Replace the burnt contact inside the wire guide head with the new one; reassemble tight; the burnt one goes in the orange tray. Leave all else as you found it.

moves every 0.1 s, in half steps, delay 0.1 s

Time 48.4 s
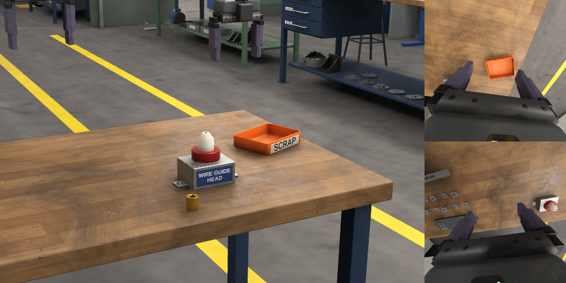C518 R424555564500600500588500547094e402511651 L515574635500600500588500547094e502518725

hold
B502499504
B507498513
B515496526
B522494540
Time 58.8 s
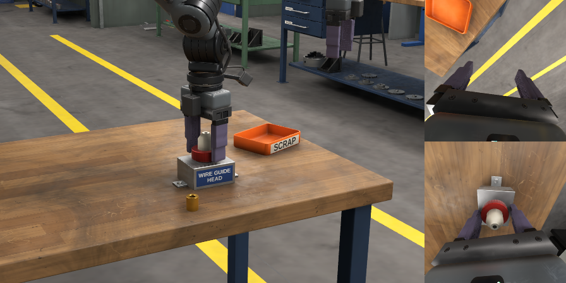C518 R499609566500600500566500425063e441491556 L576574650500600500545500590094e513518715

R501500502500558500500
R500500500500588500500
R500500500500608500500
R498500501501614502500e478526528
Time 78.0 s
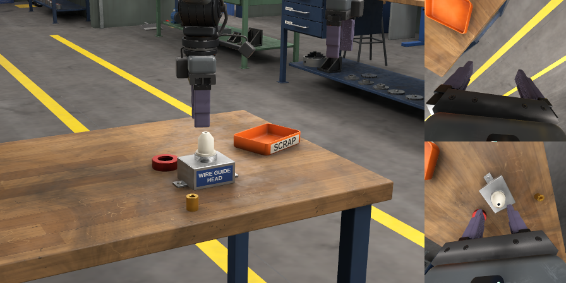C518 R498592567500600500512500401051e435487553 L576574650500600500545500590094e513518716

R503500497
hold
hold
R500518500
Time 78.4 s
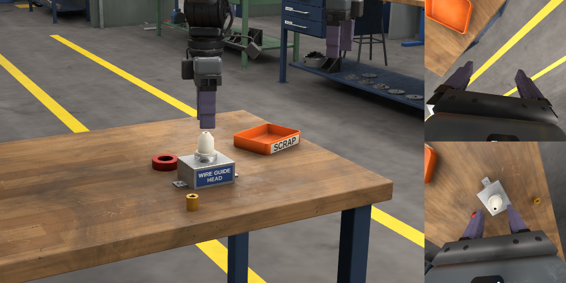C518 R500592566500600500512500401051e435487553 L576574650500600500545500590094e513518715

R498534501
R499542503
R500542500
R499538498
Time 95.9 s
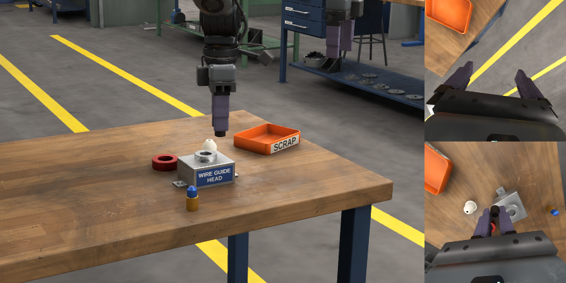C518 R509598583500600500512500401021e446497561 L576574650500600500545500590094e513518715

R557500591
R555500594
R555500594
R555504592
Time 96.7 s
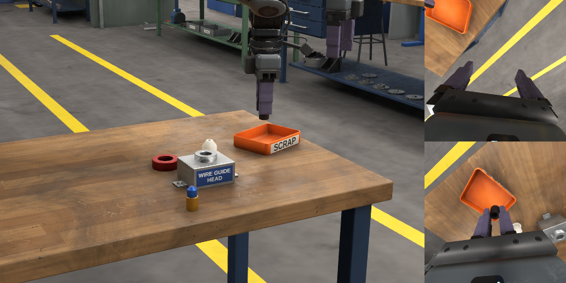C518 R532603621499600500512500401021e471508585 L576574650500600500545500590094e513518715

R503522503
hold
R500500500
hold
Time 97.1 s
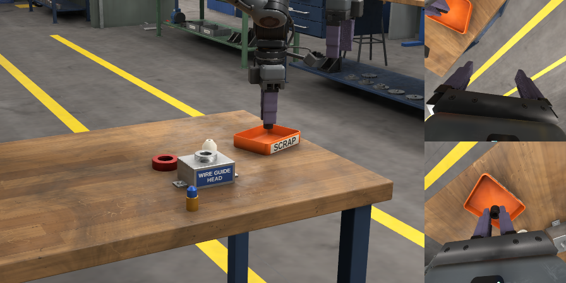C518 R533607622500600500512500401021e472508586 L576574650500600500545500590094e513518715

hold
hold
R500514500
R500530500
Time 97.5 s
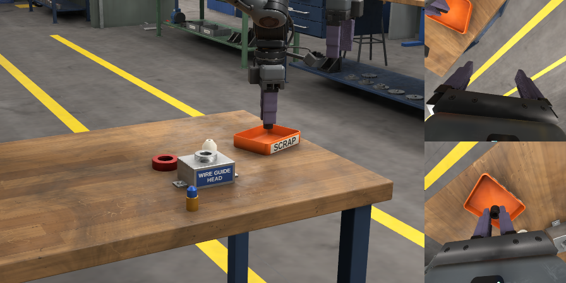C518 R533609622500600500512500401021e472508586 L576574650500600500545500590094e513518715

R500536500
R500534500
R499526498
R500516500
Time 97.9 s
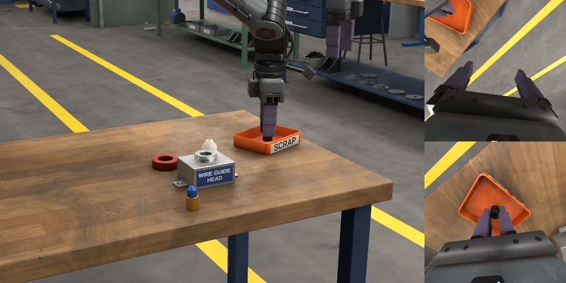C518 R533616622499600500512500401021e474509589 L576574650500600500545500590094e513518715

hold
hold
hold
R499500498500500500516
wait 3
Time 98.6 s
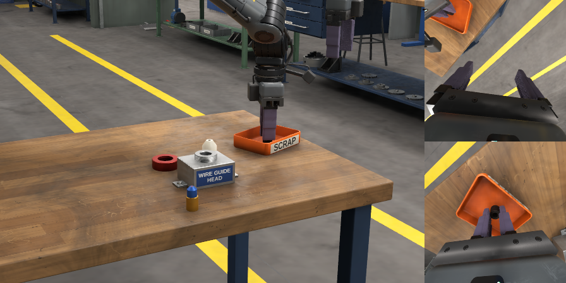C518 R533617622500600500512500401021e474509589 L576574650500600500545500590094e513518715

hold
hold
R501498502
R501484502
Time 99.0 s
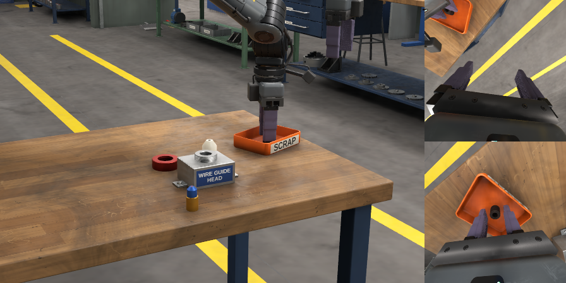C518 R533617622500600500512500401037e474509589 L576574650500600500545500590094e513518715

R499466496
R490452476
R481446454
R471462429
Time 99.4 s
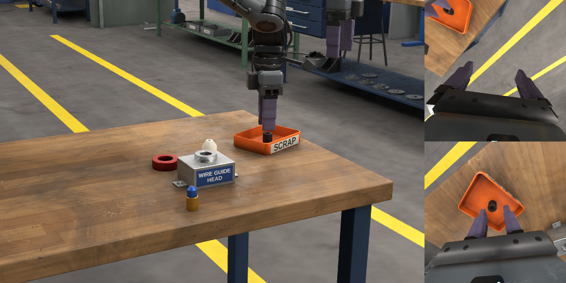C518 R531607617500600500512500401037e469507582 L576574650500600500545500590094e513518715

R464482413e451484446
R459496406
R459500406
R461500405
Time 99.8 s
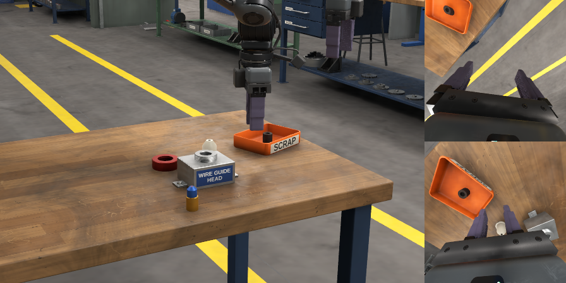C518 R523605597500600500512500401037e459503570 L576574650500600500545500590094e513517715

R461500405
R459500406
R459500406
R459500406
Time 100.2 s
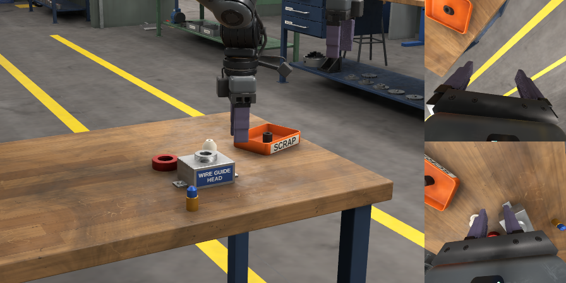C518 R514605576500600500512500401037e451496561 L576574650500600500545500590094e513517715

R462500407
R462500407
R461500405
R461500405
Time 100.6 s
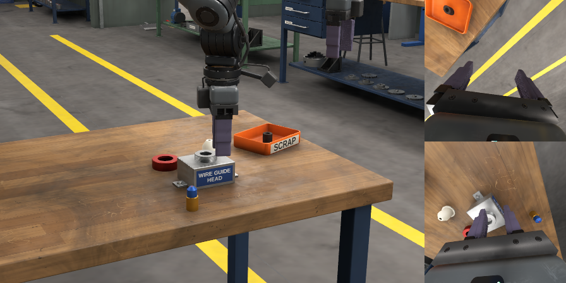C518 R505605556500600500512500401037e445490555 L576574650500600500545500590094e513517715

R462500407
R464500413e486486490
R467502418
R474508439
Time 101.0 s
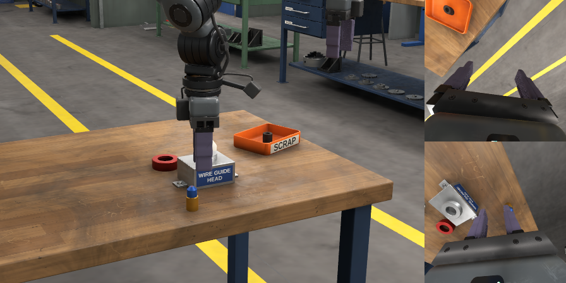C518 R497605536500600500512500401037e443486552 L576574650500600500545500590094e513517715

R485508459
R492506482
R496502495
hold
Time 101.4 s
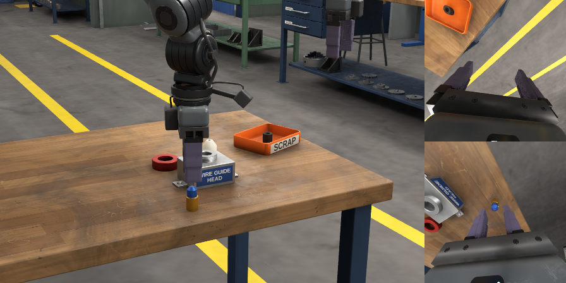C518 R494606531500600500512500401037e444486552 L576574650500600500545500590094e513517715

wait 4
R499502503
hold
hold
hold
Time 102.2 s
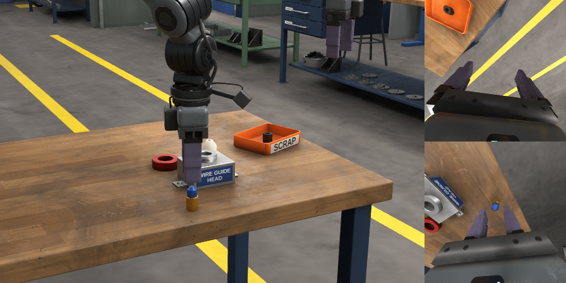C518 R494606531500600500512500401037e443486552 L576574650500600500545500590094e513517715

R500514500
R500530500
R501538502
R500538500
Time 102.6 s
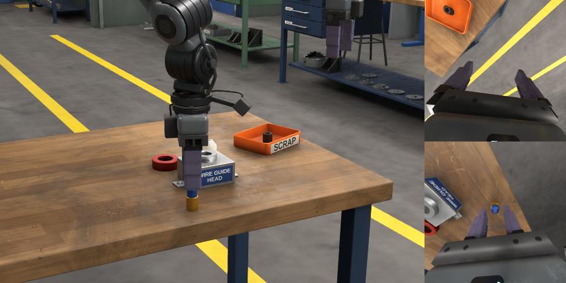C518 R494612531500600500512500401037e447489554 L576574650500600500545500590094e513517715

R500534500
R502528499
R502516499
hold
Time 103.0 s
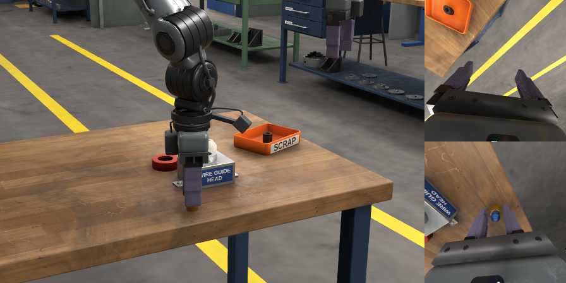C518 R494618531500600500512500401037e452493558 L576574650500600500545500590094e513517715

R497500499
R497500499500500500463
hold
hold
hold
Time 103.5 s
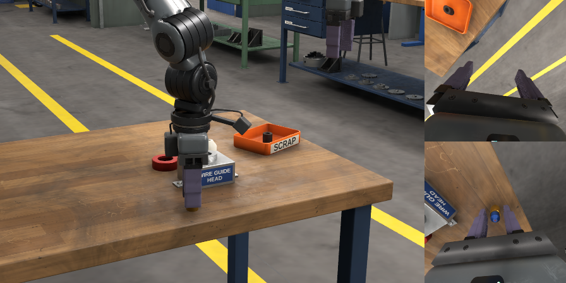C518 R494618531500600500512500401037e452493558 L576574650500600500545500590094e513517715

hold
hold
hold
hold
R500496500
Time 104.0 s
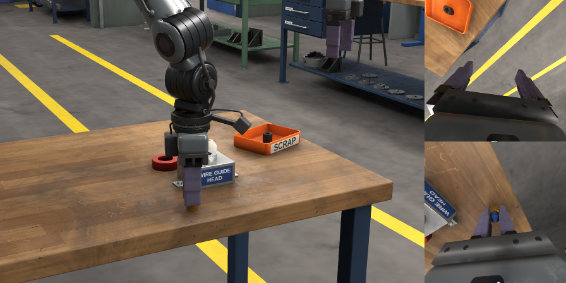C518 R494618531500600500512500401021e452493558 L576574650500600500545500590094e513517715

R501490502
R501468502
R503444510
R504430532
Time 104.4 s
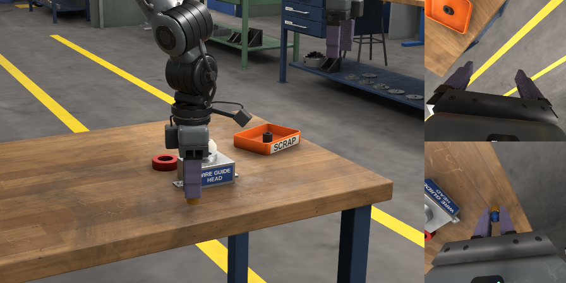C518 R494611532500600500512500401021e446489554 L576574650500600500545500590094e513517715

R507434561
R511458585
R515482598
R516494602
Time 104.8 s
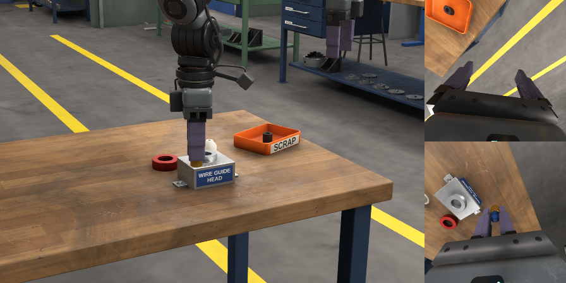C518 R497601549500600500512500401021e438485551 L576574650500600500545500590094e513517715

R514498596
R509500573
R506502551
R504500524
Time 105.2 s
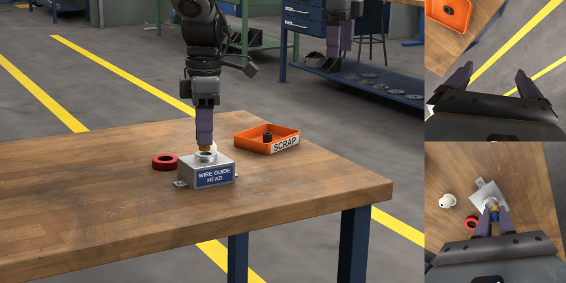C518 R499601565500600500512500401021e438488554 L576574650500600500545500590094e513517715

hold
hold
hold
R500500500
hold
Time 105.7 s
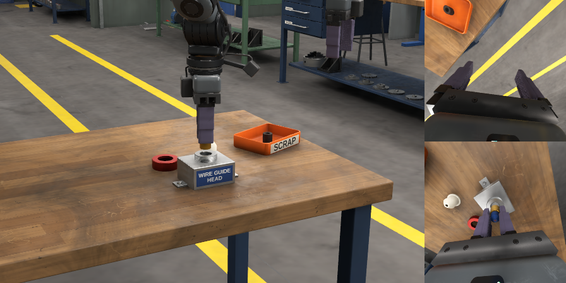C518 R499601566500600500512500401021e438489554 L576574650500600500545500590094e513517715

R500502500
R500506500
R500510500
R500512500
R502512499
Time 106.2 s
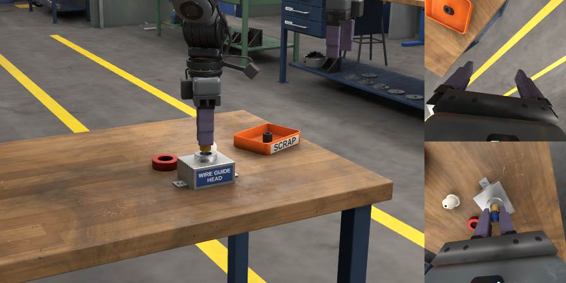C518 R499603566500600500512500401021e439490554 L576574650500600500545500590094e513517715

R502510499
R500510500
R498510501
R500510500
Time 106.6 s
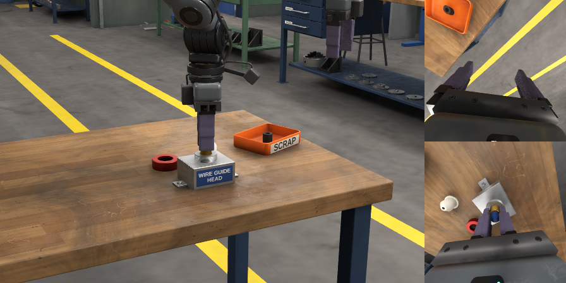C518 R499605566500600500512500401021e440491555 L576574650500600500545500590094e513517715

R500510500
R500506500
hold
hold
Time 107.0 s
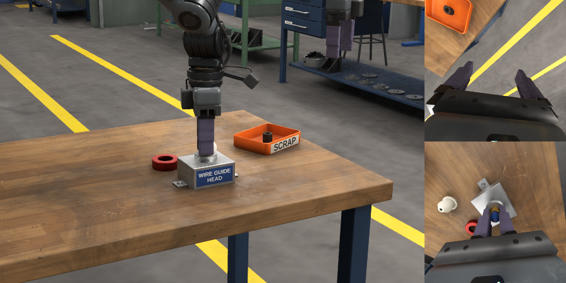C518 R499607566500600500512500401021e440491556 L576574650500600500545500590094e513517715

R500502500500500500516
hold
hold
hold
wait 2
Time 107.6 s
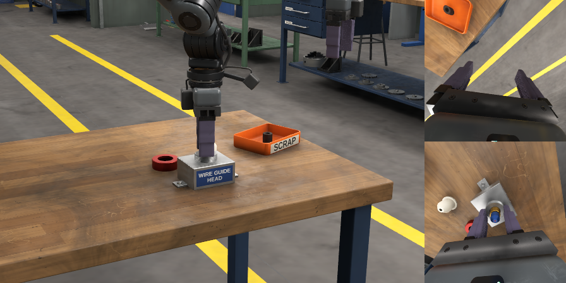C518 R499607566500600500512500401037e440491556 L576574650500600500545500590094e513517715

R500494500
R500482500
R500468500
R500458500e484486488
R500454513500500500514
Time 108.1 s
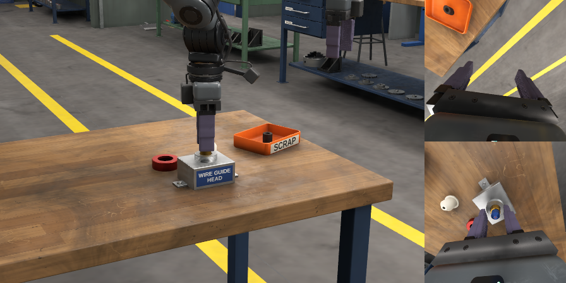C518 R499602566500600500512500401037e438489554 L576574650500600500545500590094e513518715

R502454537
R503464562
R504482583
R503500594
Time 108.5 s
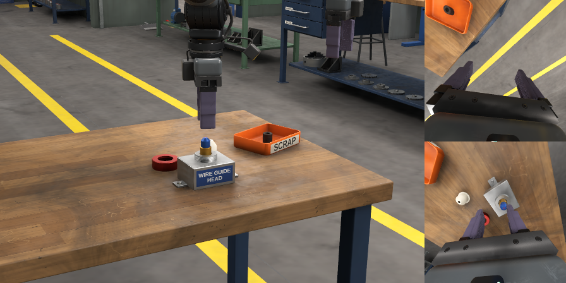C518 R500593576500600500512500401051e437489554 L576574650500600500545500590094e513518715

R505514593
R503530581
R503548562
R502556539
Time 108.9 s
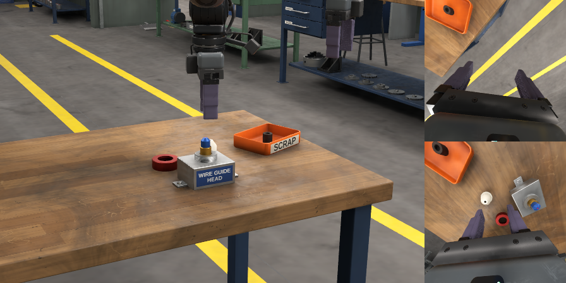C518 R501598595500600500512500401051e441497561 L576574650500600500545500590094e513518715

R502548518
R499532504
hold
R500502500
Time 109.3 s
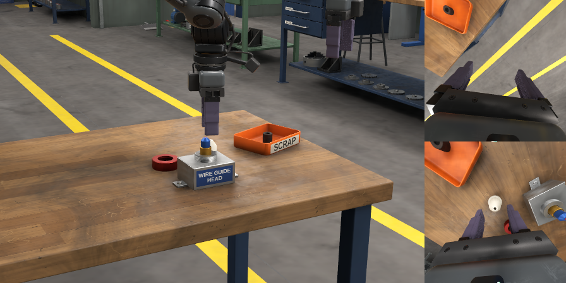C518 R501607599500600500512500401051e442500565 L576574650500600500545500590094e513518715

hold
hold
R500518500
R498534501
R499540503
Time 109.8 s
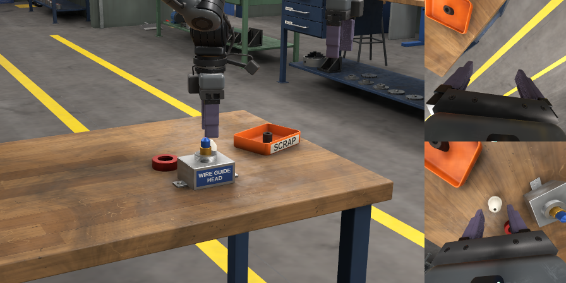C518 R501610599500600500512500401051e443501566 L576574650500600500545500590094e513518715

R500540500
R500538500
R500532500
R500518500
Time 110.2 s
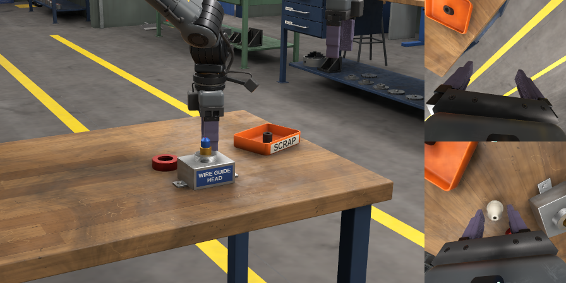C518 R501618599500600500512500401051e446503569 L576574650500600500545500590094e513518715

R500506500
hold
R500500500500500500460
R500500500500500500460
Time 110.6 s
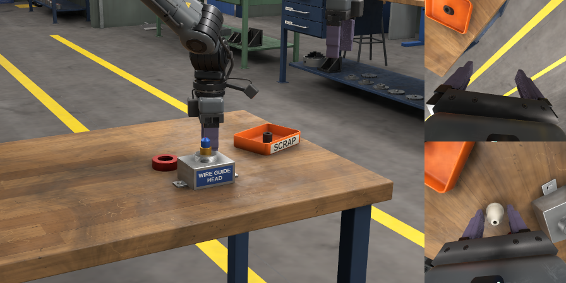C518 R501620599500600500512500401051e446504569 L576574650500600500545500590094e513518715

R500500500500500500460
hold
R500500500500500500464
hold
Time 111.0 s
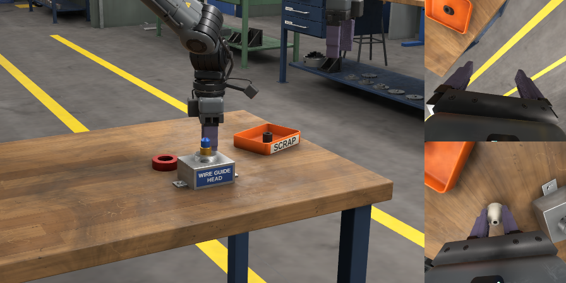C518 R501620599500600500512500401030e446504569 L576574650500600500545500590094e513518715

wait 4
R500496500
R500490500
R500472500
R499450498
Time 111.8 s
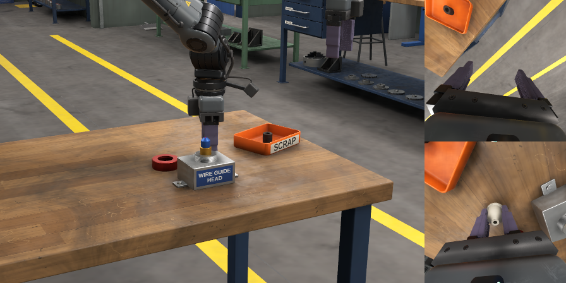C518 R501618599500600500512500401030e445503568 L576574650500600500545500590094e513518715

R500430494e476480476
R500418485
R499422465
R499436439
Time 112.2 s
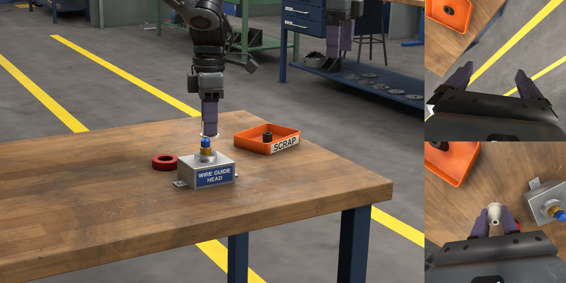C518 R501602597500600500512500401030e440497561 L576574650500600500545500590094e513518715

R498462421
R496484411
R496496411
R498500416
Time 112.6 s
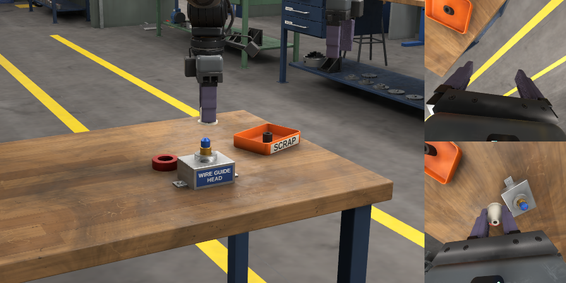C518 R500595579500600500512500401030e437489554 L576574650500600500545500590094e513518715

R499500437
R499500456
R500500479
hold
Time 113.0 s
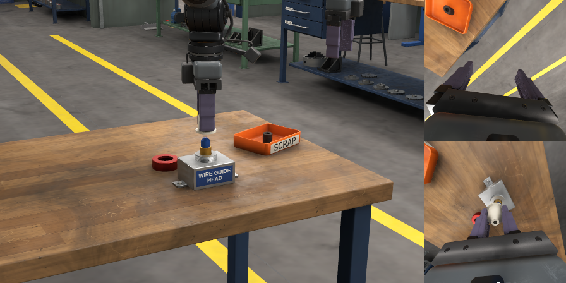C518 R499595566500600500512500401030e437486552 L576574650500600500545500590094e513518715

hold
hold
R500514500
R500526500
R499532503
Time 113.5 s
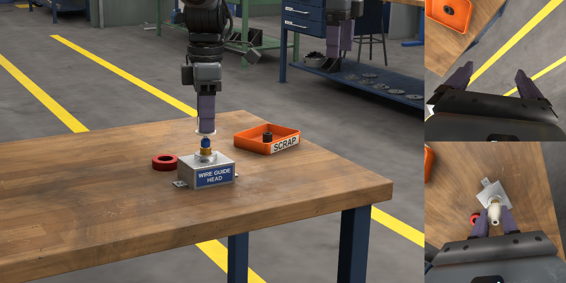C518 R499597566500600500512500401030e437488553 L576574650500600500545500590094e513518715

R501530502
R500528500
R500526500
R500520500
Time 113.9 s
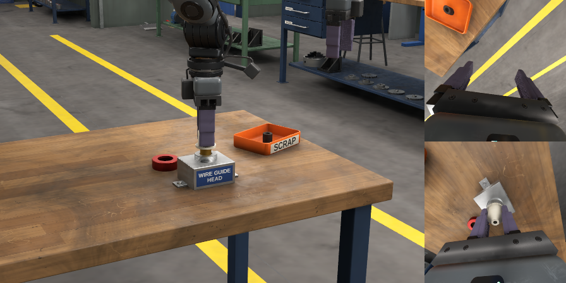C518 R499603566500600500512500401030e439490555 L576574650500600500545500590094e513518715

R500512500
hold
R500502500
hold
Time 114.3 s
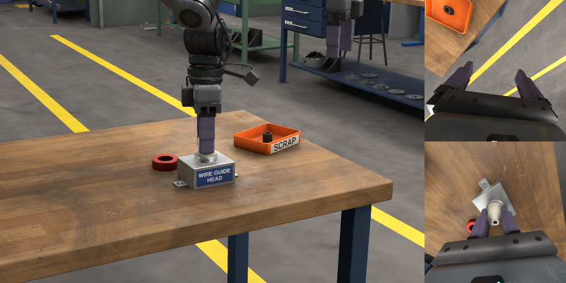C518 R499605566500600500512500401030e439491556 L576574650500600500545500590094e513518715

hold
R500500500
hold
hold
hold
R500500500500500500521
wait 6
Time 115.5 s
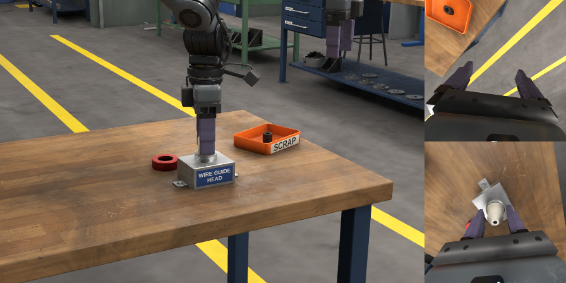C518 R499605566500600500512500401051e439491556 L576574650500600500545500590094e513518715

hold
R500494500
R500482500
R500468500
R499454498
